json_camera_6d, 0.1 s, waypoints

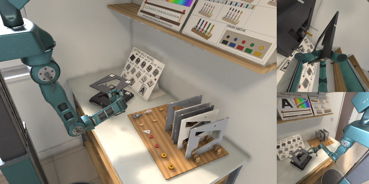R -163 -2 1327, -27 -57 77, 2 -81 -59, 1, tips 0 -15 152, 5 3 149, -5 3 151. Base. Camera 1713, 1 -83 -55
{"arm": {"position": [-0.163, -0.002, 1.327], "rotation": [-0.963, 0.144, -0.227, 0.019, -0.806, -0.592], "gripper": 0.001, "thumb": [0.000, -0.015, 0.152], "index": [0.005, 0.003, 0.149], "middle": [-0.005, 0.003, 0.151]}, "base": [0.000, 0.000, 0.000]}

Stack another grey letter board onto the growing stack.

{"arm": {"position": [-0.162, 0.008, 1.332], "rotation": [-0.953, 0.166, -0.253, 0.006, -0.825, -0.565], "gripper": 0.038, "thumb": [0.000, 0.018, 0.129], "index": [-0.026, -0.015, 0.118], "middle": [0.030, -0.017, 0.114]}, "base": [0.000, 0.000, 0.000]}
